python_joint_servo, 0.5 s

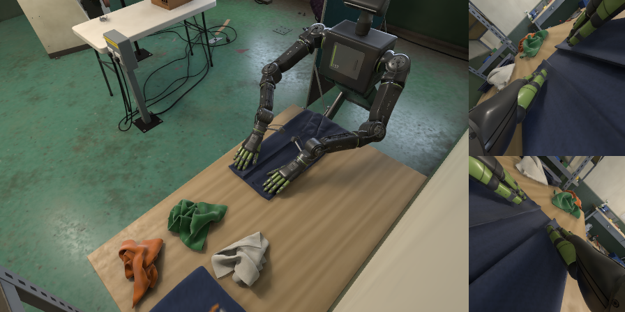R joints 69 12 -77 53 39 -44 41, 703 -49 775, 17 4 -98, 96 21 18, 30, tips 56 104 75, 27 144 96, 5 153 101, -17 145 98, -40 123 85. L joints 53 17 -44 60 29 -48 17, 705 139 771, 21 -3 -98, -95 22 -22, 30, tips 56 -104 74, 27 -144 97, 4 -153 102, -17 -145 97, -40 -123 85. Torso joints 337. Base. Camera 1344 577 1849, -42 -50 -76, -73 68 -5
right.servo_j([1.201, 0.209, -1.336, 0.929, 0.688, -0.774, 0.718])
right.gripper.move(0.030)
right.move_thumb(0.056, 0.104, 0.075)
right.move_index(0.027, 0.144, 0.096)
right.move_middle(0.005, 0.153, 0.101)
right.move_ring(-0.017, 0.145, 0.098)
right.move_little(-0.040, 0.123, 0.085)
left.servo_j([0.930, 0.292, -0.766, 1.048, 0.507, -0.845, 0.302])
left.gripper.move(0.030)
left.move_thumb(0.056, -0.104, 0.074)
left.move_index(0.027, -0.144, 0.097)
left.move_middle(0.004, -0.153, 0.102)
left.move_ring(-0.017, -0.145, 0.097)
left.move_little(-0.040, -0.123, 0.085)
torso.move(0.337)
base.move(0.000, 0.000, 0.000)

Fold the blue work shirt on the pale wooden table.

right.servo_j([1.206, 0.169, -1.331, 0.841, 0.722, -0.742, 0.667])
right.gripper.move(0.028)
right.move_index(0.027, 0.144, 0.097)
right.move_middle(0.005, 0.151, 0.104)
right.move_little(-0.040, 0.123, 0.086)
left.servo_j([0.955, 0.265, -0.768, 0.966, 0.531, -0.815, 0.265])
left.gripper.move(0.029)
left.move_thumb(0.056, -0.104, 0.075)
left.move_middle(0.005, -0.152, 0.104)
left.move_ring(-0.017, -0.145, 0.098)
